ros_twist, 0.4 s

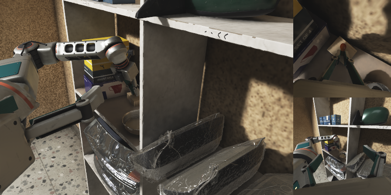R 341 107 368, 5 100 -7, 97 -4 22, 144. L 322 786 58, 21 43 -88, 89 -46 -1, 14. Camera 536 -194 539, -14 88 -45, 99 17 2

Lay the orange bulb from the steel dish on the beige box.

right_twist: {linear: {x: 0.000, y: 0.000, z: 0.000}, angular: {x: 0.00, y: 0.00, z: 0.00}}
right_gripper: {position: 0.144}
left_twist: {linear: {x: 0.000, y: 0.001, z: -0.003}, angular: {x: 0.00, y: 0.00, z: 0.00}}
left_gripper: {position: 0.011}
